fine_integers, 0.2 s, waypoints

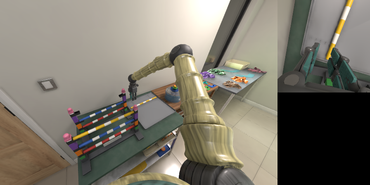R 846 -398 115, 0 1 -100, -100 -6 0, 33. Base. Camera 127 -46 744, 71 -42 -57, -51 -86 0
84568,-39847,11490,-22832,21508,63,3302,0,0,0

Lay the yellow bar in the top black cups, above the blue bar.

81914,-47457,7702,-23331,21042,-6,3353,53,1,-8
